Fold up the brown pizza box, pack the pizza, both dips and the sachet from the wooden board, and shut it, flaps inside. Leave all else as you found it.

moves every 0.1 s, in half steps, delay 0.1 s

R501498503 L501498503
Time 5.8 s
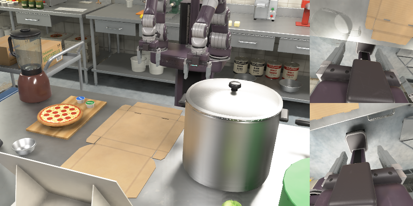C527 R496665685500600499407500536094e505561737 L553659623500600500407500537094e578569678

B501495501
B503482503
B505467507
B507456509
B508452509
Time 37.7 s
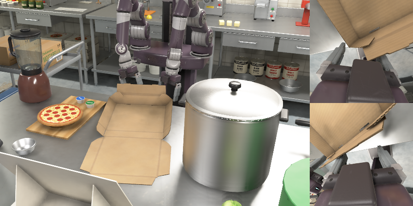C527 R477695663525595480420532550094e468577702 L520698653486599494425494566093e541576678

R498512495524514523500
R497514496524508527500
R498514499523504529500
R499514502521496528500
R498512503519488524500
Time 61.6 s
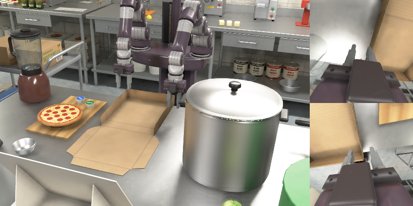C527 R464689660498600492405500531050e471575702 L526689609497600492405500532033e547588662

B549500500
B553500499
B552500499
R502496505500500500500 B547500500
B536500500
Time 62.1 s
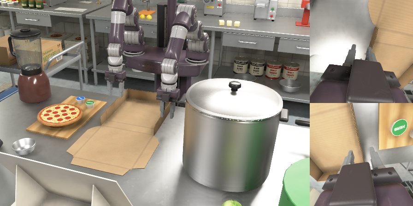C527 R454689633498600493405500532050e461574675 L516690582497600492405500532033e537587634

B522500500
hold
hold
hold
hold
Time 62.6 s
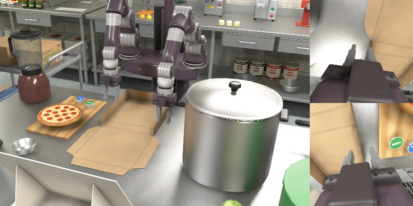C527 R452689627498600493405500531050e460574670 L514689575497600492405500532033e535587629

hold
hold
hold
hold
R503524506 L503522506
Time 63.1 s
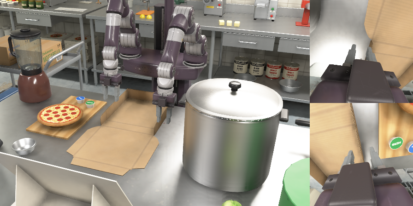C527 R452689626498600493405500532050e460574669 L514689575497600492405500532033e535587629

R503552506 L503548506
R503564504 L504560505
R504560505 L504556505
R503536506 L503534506
L503510506497498501500
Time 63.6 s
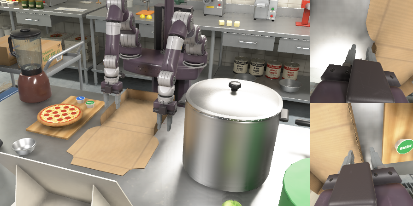C527 R452701627498600493405500532050e459582662 L515701576498600492405500532033e534593625

L502498505
R501498503500500500460
R500498500500500500460
R500498500500500500467 L500498500
hold
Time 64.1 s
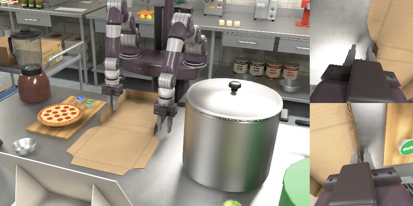C527 R452703627498600493405500532009e458583661 L515702576497600491405500531033e534594625

hold
hold
hold
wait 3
R496496503500502500500 L492498498500504500500
R493496505500504500500 L480498495500506500527
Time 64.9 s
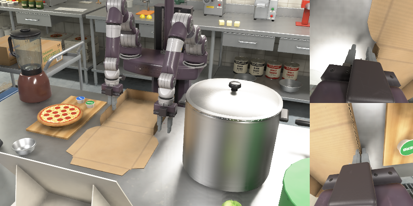C527 R452703627498600493405500531007e458583661 L515702576497600491405500531033e534594625

R495498504500504500500 L462498506
L448498519
L452498540
L470498554
L494498563
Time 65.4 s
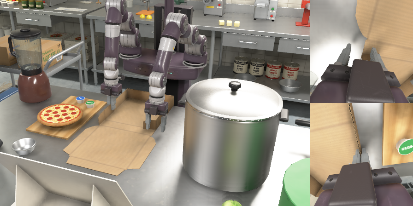C527 R451703628498600493406500534007e458583661 L505702581497600491406500533060e528594627

L514498565
L528498561
L534498554502500501473
L524498534
L510498515501500498460
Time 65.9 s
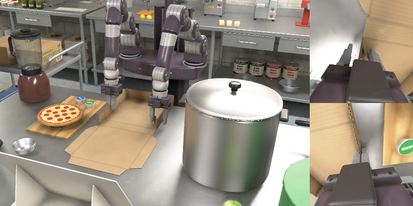C527 R451703628498600493406500533007e458583661 L509702596497600491406500533037e528587633

L503498504501500498476
L503500502500502500486
L503500502
R498496503500502500540
R498496503500502500540
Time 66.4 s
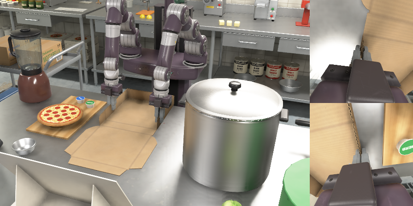C527 R452703628498600493406500533009e458583661 L510702597496600492406499533012e529586634

R499498502500500500526
hold
R500494500
R489462496
R476432486497500501484
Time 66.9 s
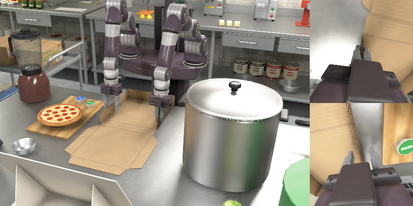C527 R451702628498600494406500533050e458582661 L510702597496600492406499533011e529586633

R460438469
R447460447499500502500
R443484429
R446500424
R455518433
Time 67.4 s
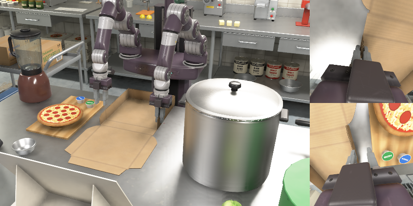C527 R438691612498600493406500533034e452583662 L510702597496600491406499533011e529586633

R467534449
R480550466
R497556477497500501526
R524538481
R551514483
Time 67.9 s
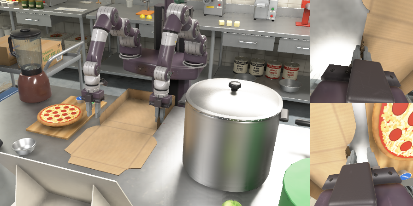C527 R433702603498600493406500533048e448594655 L510702597496600491406499534011e529586634

R562502500 L502500501501500498500
R559502522
R548502545
R533502560
R519500568
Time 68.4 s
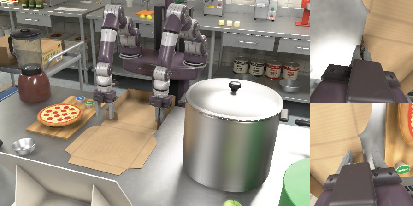C527 R447702608497600491406500533060e456591654 L510702597497600492406499533011e529586633

R508498564500500500474
R502498542
R502500517502500501460
R502500505502500501476
R500500504500500500486
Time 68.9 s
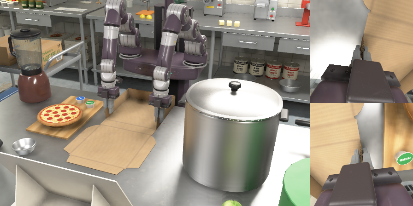C527 R449702618497600491406500534013e457586659 L509702597496600493406498533011e529586633

hold
hold
hold
R497500505 L501498503500500500500
hold
hold
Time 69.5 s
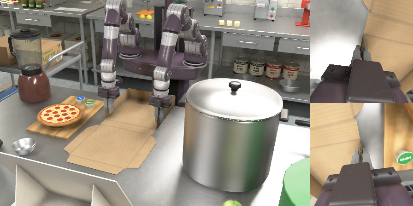C527 R449702618497600491406500534013e457586659 L509702597495600493406498533011e529586633

hold
L499498502500500500500
hold
hold
L502498501
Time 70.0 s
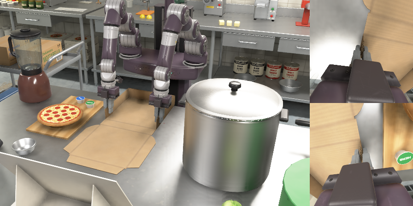C527 R449702618497600491406500534013e457586659 L509702597495600493406497533011e529586633

hold
L502498501500500500540
L502498501498500499540
L502498501498500499540
L502498501501500498515
hold
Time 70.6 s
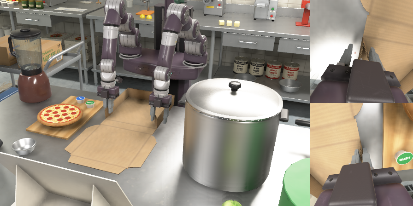C527 R448702619497600491406500534013e457586659 L509702597495600493406498534051e529586633

L499498502500500500500
L502478501497500498500
L505440498497500496500
R500500500501500498500 L505414482498500499530
R500500500499500497500 L505410455
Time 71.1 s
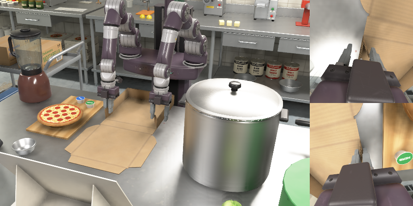C527 R448702619497600491406500534013e457586659 L510697597496600492406499533056e530582636

R499500502497500494500 L495426426495498509500
R499500502496498491500 L484450406489498519500
R499500502497498489500 L473468398483498530500
R499500502497500489500 L465476391479496537500
R496500503495500488500 L463482390479496541500
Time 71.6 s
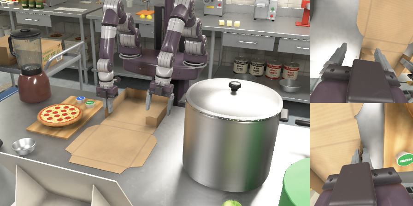C527 R448702619504599489406507533012e454586659 L507680577484598485406489533086e536580636

R496500503493500487500 L466488396480496544500
R496500503494500483500 L478506421490494547500
R495500504490500476500 L491530454503494552500
R496500503491500479500 L495544481508498548500
R499500502495500488500 L488544498504498530500
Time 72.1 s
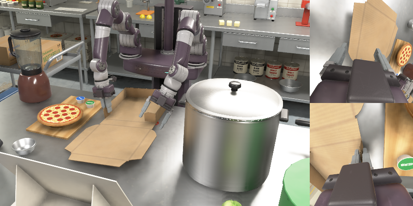C527 R447702619518597484408522532012e448586661 L499681555448582476416455531086e543592623

L480540507
L475540511500500504500
L481532510500500504460
L492514507501500503460
L500502504500500500460
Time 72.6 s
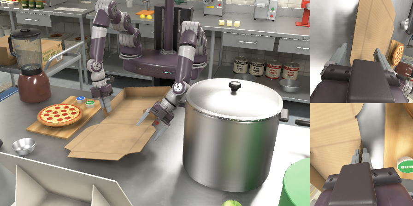C527 R447702619523596483409527532012e446587662 L494692555436574477423443529054e543602618

R503500499498500499500 L497500505500500500460
L495500509502500501463
L491506511
hold
hold
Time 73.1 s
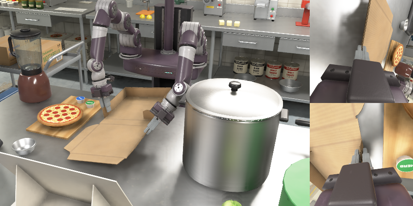C527 R447702620521596483409526532012e446586662 L495691555436574477423443529002e543602618

hold
hold
R506502494505500512500 L498520503496502507500
R508502491511500525500 L500536500493502512500
R508502486512500532500 L504542497493502517500
R506502485510500531540 L504538497493502517500
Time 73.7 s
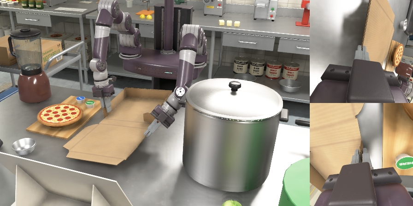C527 R447702619509599488407513534012e453586660 L495696554432569475427440532002e544608615

R505500487504500521540 L502524501
R503500495500500509540
R499498502499498502540
R498498503500498500540
R499498502500500500510 L500506504494500499500
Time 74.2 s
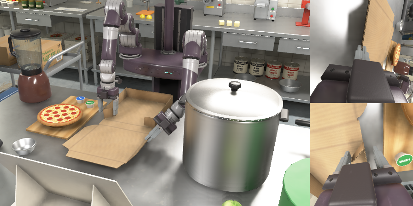C527 R448703617497600492406500533084e457587658 L495700553427564475432435533002e546611613

R504498505
R526500528503502504500
R546500553505504507500
R554504560505504507500
R547508551503502506500
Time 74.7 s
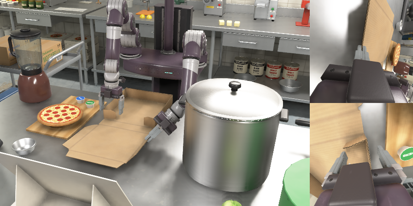C527 R453703622494600494406497535094e461585659 L495700554427563475432435533002e546611613

R526518531503500504500 L499506502
R508526514
R501520503
hold
hold
